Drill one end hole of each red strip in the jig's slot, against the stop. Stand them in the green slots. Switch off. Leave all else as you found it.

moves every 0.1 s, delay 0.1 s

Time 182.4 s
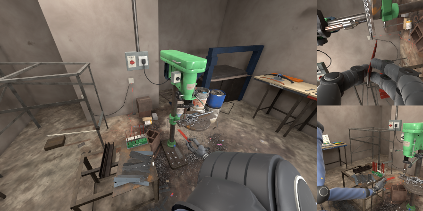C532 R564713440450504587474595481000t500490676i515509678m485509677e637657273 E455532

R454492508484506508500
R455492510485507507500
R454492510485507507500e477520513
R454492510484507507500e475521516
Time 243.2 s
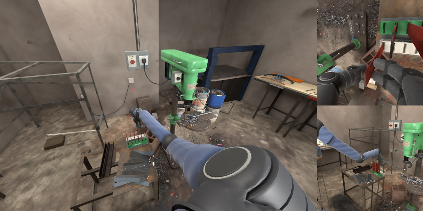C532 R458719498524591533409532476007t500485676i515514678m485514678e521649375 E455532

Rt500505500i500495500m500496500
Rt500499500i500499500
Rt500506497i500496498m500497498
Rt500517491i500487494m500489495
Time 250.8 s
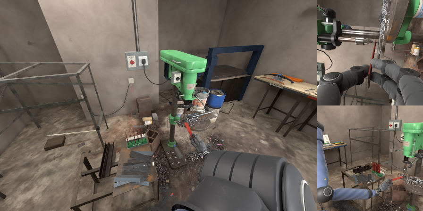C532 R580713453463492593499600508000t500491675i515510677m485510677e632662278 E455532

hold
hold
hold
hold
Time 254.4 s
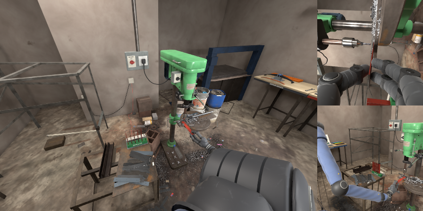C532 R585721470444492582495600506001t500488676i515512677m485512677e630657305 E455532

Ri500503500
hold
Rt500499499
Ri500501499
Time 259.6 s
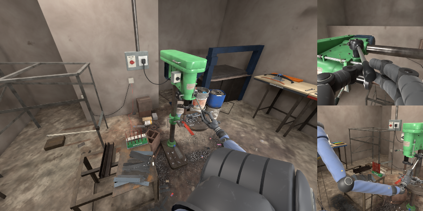C532 R612677493455469583484595527011t500476676i515506676m485511678e631652317 E455532

R498503502500500500500i500491496
R498502501m500485493
R498502501500500500500
R498503501
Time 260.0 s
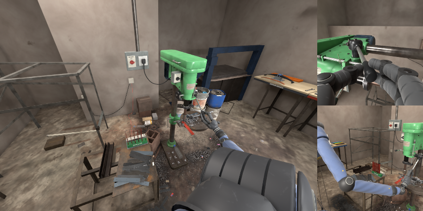C532 R611678494455468583484595528010t500476676i515506676m485511678e629653318 E455532

R498503502500500500500
R498504503
R498505503
R498505503499500500500
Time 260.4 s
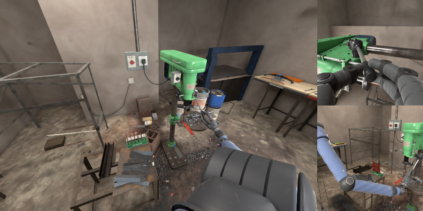C532 R611679495455466583484594530010t500475676i515505676m485511678e627654321 E455532

R498506504
R498506504499500500500i500493497m500486494
R498506505i500492496
R497507505499500500500
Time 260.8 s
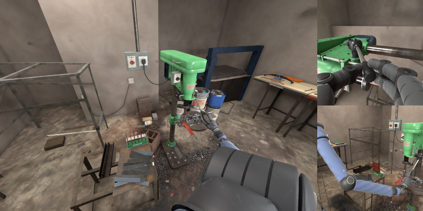C532 R611680496455465582483594531010t500474676i515504676m485510678e625655323 E455532

R497507505
R497507506
R497507506498500500500
R497507506
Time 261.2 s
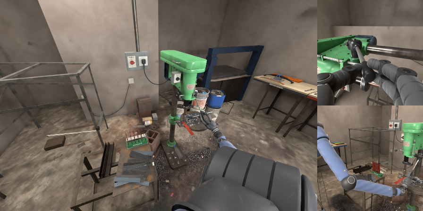C532 R611682497455464582483593532010t500474676i515503675m485509678e623656325 E455532

R497507506498500500500
R497507507
R497507507
R497507507498500499500
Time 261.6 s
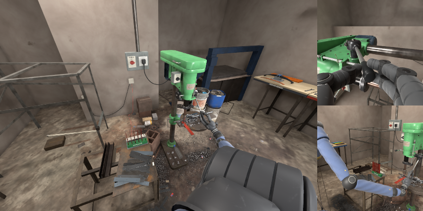C532 R610683499456463581482593533010t500473676i515503675m485509678e621657327 E455532

R497507507
R497507507498500500500
R497507507
R497507508
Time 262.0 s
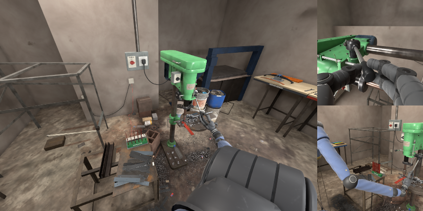C532 R610684500456461581481592534010t500473676i515503675m485509678e618657330 E455532

R497507508498500499500
R496507508
R496507509498500500500
R496508510
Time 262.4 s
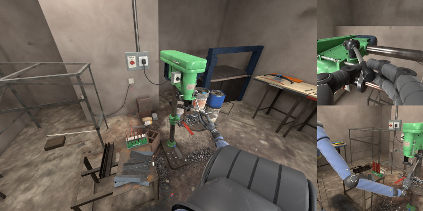C532 R609686501456460580481592535010t500473676i515502675m485509678e616658333 E455532

R496509511
R496508511497500500500
R496508511497500500500
hold
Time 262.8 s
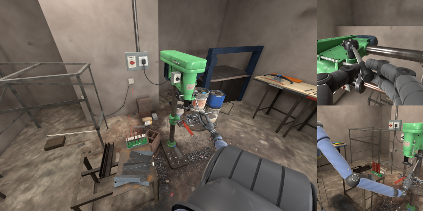C532 R609687503456459580480591536011t500470677i515500673m485507677e612658337 E455532

Ri500498499
Rt500522492i500493497m500484492
Rt500520493i500491496m500482491
Rt500521492i500490495m500481490
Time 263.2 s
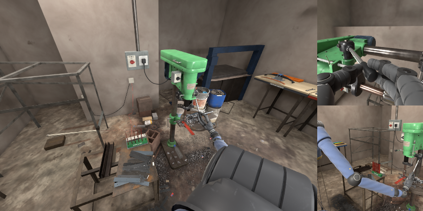C532 R608689503456460581480592535011t500474676i515504675m485512679e612658335 E455532

R500494496t500529488i500484492m500474487
R501492494498500499500t500530487i500483491m500474486
R503488490497500498500
R504483485496500498500t500527489i500486492m500476488
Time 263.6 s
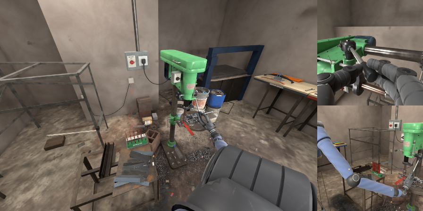C532 R609687502456461581481592534010t500475676i515502674m485512678e617657331 E455532

R505478481495500498500t500513496i500494497m500489496
R506474480495499498500t500499500i500501500m500501500e531488470
R506469479495499497500t500498500i500503501m500502501
R505466479495500497500t500497500i500504501m500504501
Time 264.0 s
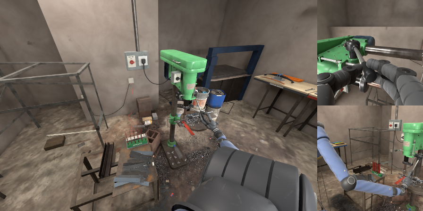C532 R611679494455468583484595527011t500473677i515502674m485512678e631652316 E455532

R504464480495500497500t500497500i500505501m500505500
R504464482495499497500t500497500i500515502m500511500
R504465485496499497500t500498499i500518502
R503470488497499498500i500515502
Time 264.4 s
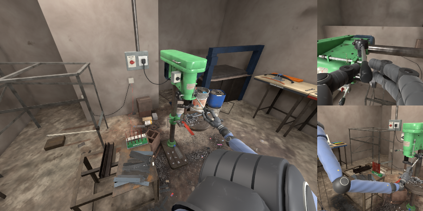C532 R614665487454477586488597520025t500467677i515511676m485519678e646640305 E455532

R503478488498500499500i500508502
R504486486499500499500t500500499i500502502m500499500
R506494479t500505499i500498500m500495498
R508501473t500500501i500499500m500498499
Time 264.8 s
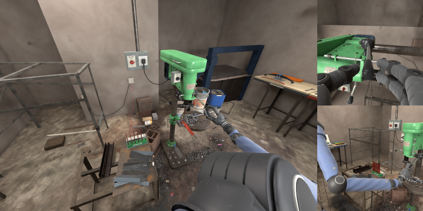C532 R615657482453481586490598517033t500467676i515522678m485523678e652635298 E455532

R508508468500499500500t500508501e501505476
R505515467t500506499i500494499m500495499e499508476
R497526471t500501500i500501500m500501501
R488535479500499500500t500502500i500501500
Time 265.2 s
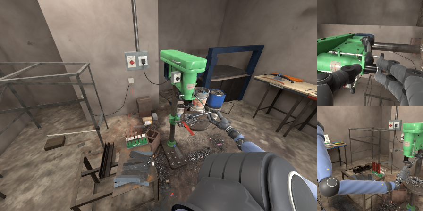C532 R618662469453481586490598516023t500474676i515519677m485519677e652637287 E455532

R481541484500498500500t500511497i500494498m500494498
R478545487500497499500t500504500i500501500m500501500
R476546488500497499500t500505499i500497499m500497499
R475546488499498499500t500497502i500505501m500505501
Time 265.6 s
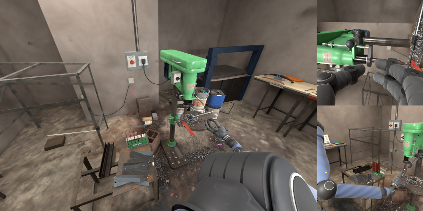C532 R611681462450481585490598516016t500479675i515518677m485518677e647644286 E455532

R475546487499498499500
R476546487499497499500i500503501m500503501e480522506
R476545488e478522507
R476544489499498499500e479520509
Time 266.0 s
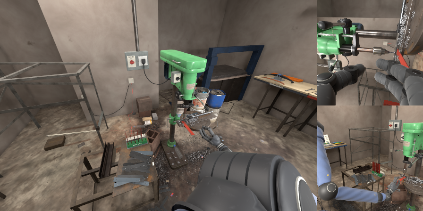C532 R601701457447482583490598515021t500477676i515521678m485521678e639653287 E455532

R478541492499498499500e479519511
R481536497
R485528500
R490519502
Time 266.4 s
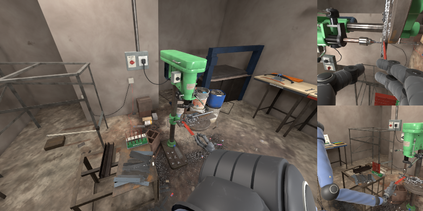C532 R592718454446483582490598514022t500477677i515522678m485522678e631661290 E455532

R494510501
hold
hold
hold
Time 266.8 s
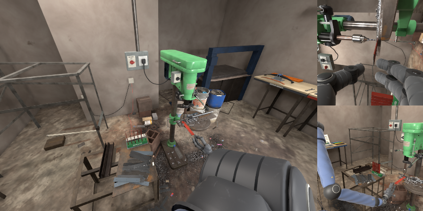C532 R590722455446483582491599514022t500477677i515522678m485521678e629662292 E455532

hold
hold
hold
hold
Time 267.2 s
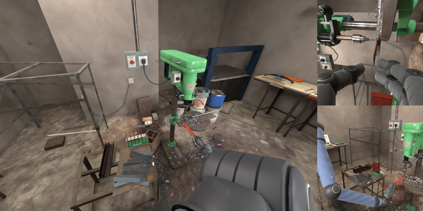C532 R590722455446483582491599514022t500477677i515522678m485521678e630662292 E455532

hold
R498499505
R497499511500499499500t500504500i500497500m500496500
R495499517t500504499i500498499m500497499
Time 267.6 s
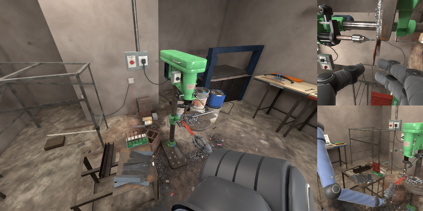C532 R590723456445483582491599514022t500477677i515521678m485521678e629662294 E455532

R494499520t500513495i500491497m500490497
R493499520t500503499i500498499m500498499
R493498519t500509497i500493498m500492498
R494498516t500495503i500502502m500503502
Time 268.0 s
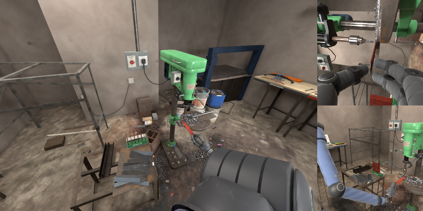C532 R587723464445483582491599514007t500486674i515516676m485515676e626663302 E455532

R495498512t500501500i500499500m500499500
R498499506t500494503i500503502m500504502
R499498502
hold
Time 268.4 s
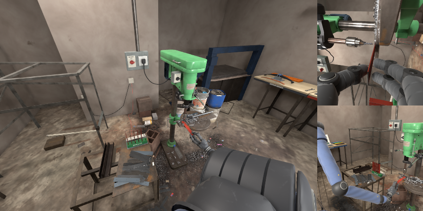C532 R586723469445484582491599514009t500484676i515516677m485515677e624663306 E455532

Rt500503500i500498500m500497500
Rt500505500i500496500m500495500
Rt500506500
Rt500505500i500496500m500495500
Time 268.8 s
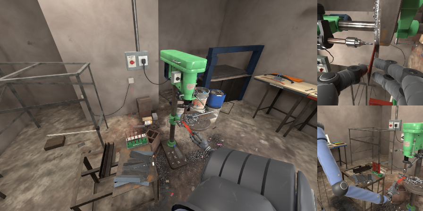C532 R586723469445484582491599514006t500485677i515515678m485513678e624663306 E455532

Rt500505500i500496500m500495500
Rt500500499i500496500m500495500
Rt500500499i500496500m500500499
R499498499t500503499i500500499m500498499
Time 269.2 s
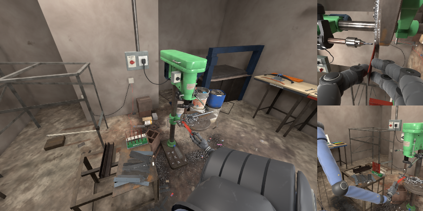C532 R586723469445484582491599514001t500487677i515511678m485510679e624663306 E455532

Rt500515494i500493497m500491496
Rt500525488i500485493m500482492
Rt500530483i500478489m500476488
Rm500476488
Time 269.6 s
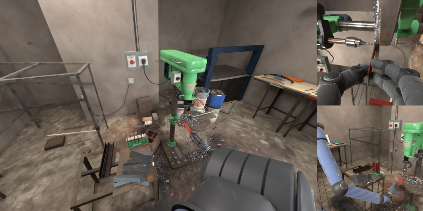C532 R586723469445484582491599514000t500490676i515510677m485510678e624663305 E455532

hold
hold
R501498495
R503497490500499500500
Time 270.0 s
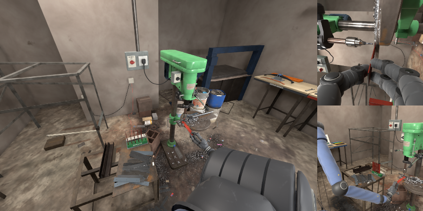C532 R586723469445484582492599514000t500490676i515510677m485509678e625662305 E455532

R506496482
R508494475500500499500
R509493467
R509491463499500500500
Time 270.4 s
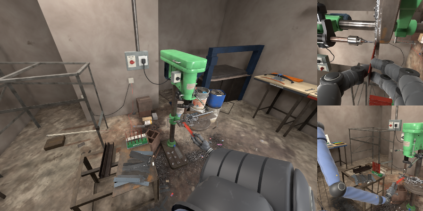C532 R588722461444486582493599513000t500490676i515510677m485509678e631659296 E455532

R504491462497500502500e512495464
R494490465496500504500e509497464
R477489471493500505500
R462488478489501507500
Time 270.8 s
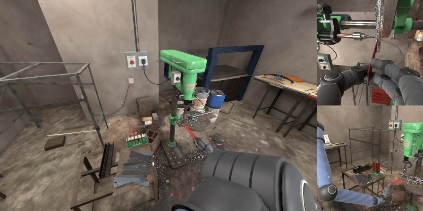C532 R588718446445489583490599506000t500490676i515510677m485509678e637656280 E455532

R453487484486501508500
R450488488485502509500
R452488493484503509500
R455490497485504508500e490509492
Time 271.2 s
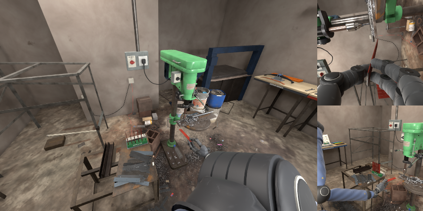C532 R569714440448501586478596486000t500490676i515510677m485509678e639655272 E455532

R457490501485505508500
R458492503485506508500
R460492505485507508500
R460493505485507507500
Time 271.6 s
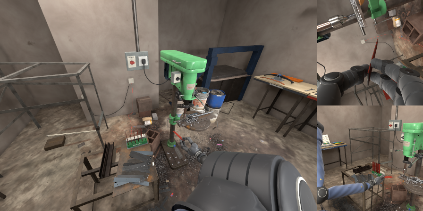C532 R551712441455516588465588467000t500490676i515510677m485509678e632661271 E455532

R461492506485507507500
R460491506485507508500
R460491506485507508500
R460492505484507507500
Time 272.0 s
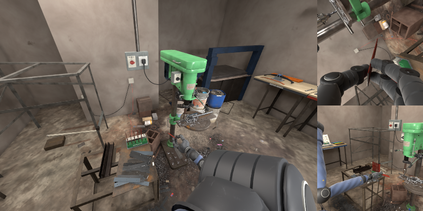C532 R535709443462531587451573453000t500490676i515510677m485509678e624668277 E455532

R461492505484507507500
R461491506485507507500e474517526
R461491506485507508500e471517528
R461492506484507508500e469515531
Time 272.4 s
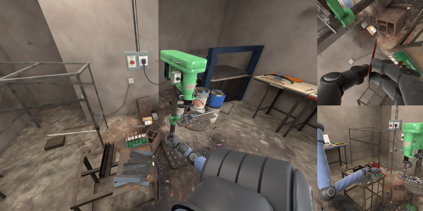C532 R518707446467547582439556444000t500490676i515510677m485509678e613675287 E455532

R461492506484506507500e467514532
R461492506485506507500
R461492506485507508500
R461492506485507508500
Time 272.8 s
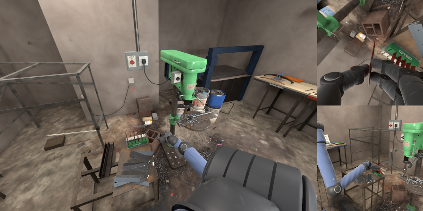C532 R502705448469561573428535440000t500490676i515510677m485509678e597682300 E455532

R462493509485508508500e438517530
R463495513486509508500e431517529
R464499517488510508500e432512527
R465502522489511507500e438507526
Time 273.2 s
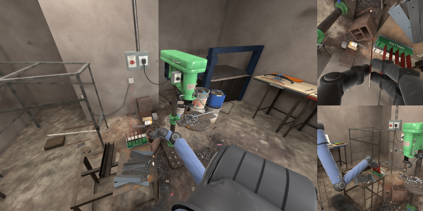C532 R486704453470572563418513445000t500491676i515510677m485509678e571688311 E455532

R467503524491511507500
R471503523493511507500
R477502518494509505500
R485501512496507503500
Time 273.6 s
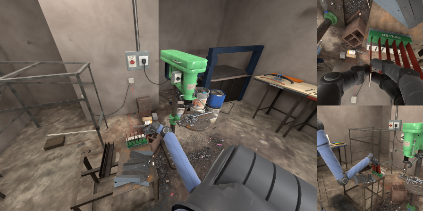C532 R473707463472577557409498458000t500491676i515510677m485510678e552688320 E455532

R492499506499504502500
hold
hold
hold
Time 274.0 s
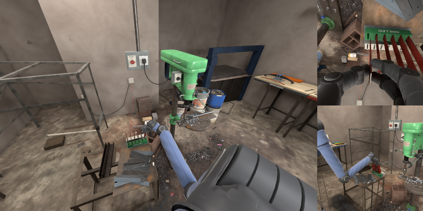C532 R470707465473578557407495463000t500491676i515510677m485510678e550688322 E455532

hold
hold
hold
R501497499
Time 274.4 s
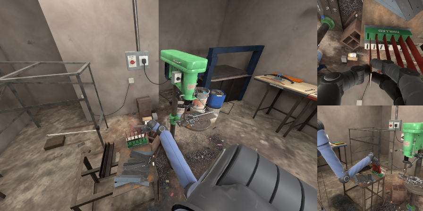C532 R470707465473578557407495462000t500491676i515510677m485510678e551688322 E455532

hold
hold
hold
hold
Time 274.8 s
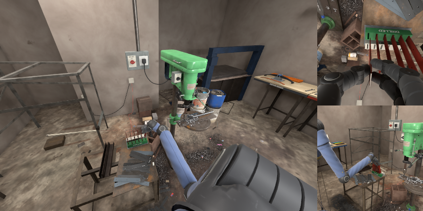C532 R470707465473578557407495462000t500491676i515510677m485510678e550688322 E455532

hold
hold
Rt500527485i500478489m500476488
hold
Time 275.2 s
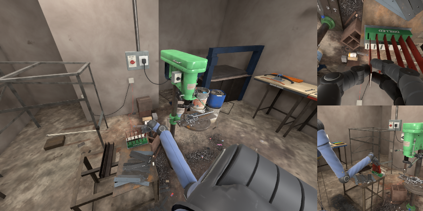C532 R470707465473578557407495462000t500491676i515510677m485510678e550688322 E455532

hold
hold
hold
hold
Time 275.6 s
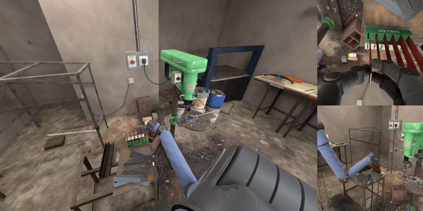C532 R470707465473578557407495462000t500491676i515510677m485510678e550688322 E455532

hold
hold
hold
hold
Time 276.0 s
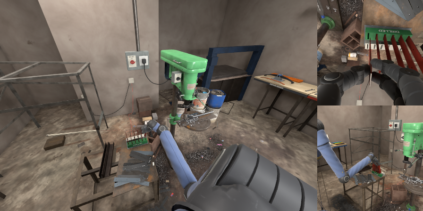C532 R470707465473578557407495462000t500491676i515510677m485510678e550688322 E455532

R500500500
R500502502500501501500
R501504503500502501500
R501504504501502501500
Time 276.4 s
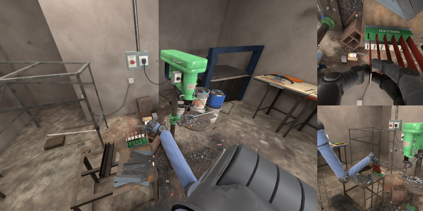C532 R470708466473578557407495463000t500491676i515510677m485510678e551687323 E455532

R501503503501502501500
R501503501
R500504499
R500505499
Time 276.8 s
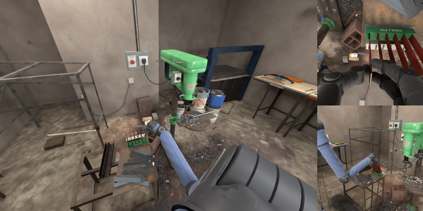C532 R471711468474577558406494465000t500491676i515510677m485510678e553687323 E455532

R500506499
R500506498e499501499
R500503498e498501499
Re499500501
